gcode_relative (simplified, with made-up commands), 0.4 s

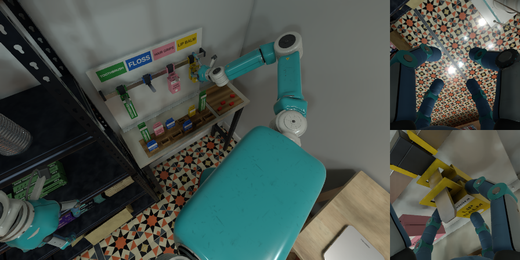R 578 -423 281, 85 -20 -49, -48 12 -87, 124, tips 0 -98 105, 25 0 124, 0 39 123, -25 0 123. L 294 359 516, 1 0 -100, 0 -100 0, 48, tips 0 31 123, 30 0 124, 0 -30 124, -30 0 124. Base. Camera 61 186 976, 33 -39 -86, -75 -67 1

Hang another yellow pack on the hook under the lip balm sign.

T1 G91 G1 X7.4 Y-2.0 Z-0.5 A0.0 B0.0 C0.0 S123.5
T2 G91 G1 X0.0 Y0.0 Z0.0 A0.0 B0.0 C0.0 S48.0
